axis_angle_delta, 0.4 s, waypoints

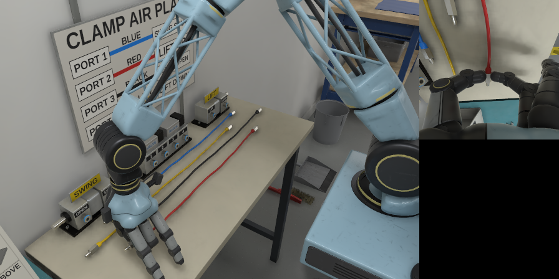R 524 364 44, -2 4 -100, -99 12 2, 7, tips 0 -18 158, 30 112 167, 0 13 160, -30 113 167. Camera 90 716 726, 44 -68 -58, -84 -54 0

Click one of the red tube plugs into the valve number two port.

position: -0.5 -1.9 4.6; rotation: 0.30 0.30 -0.91 36.5; gripper: 0.0; thumb: 0.0 0.9 -0.5; index: 0.0 -0.4 0.3; middle: 0.0 -1.4 -0.8; ring: 0.0 0.3 -0.3
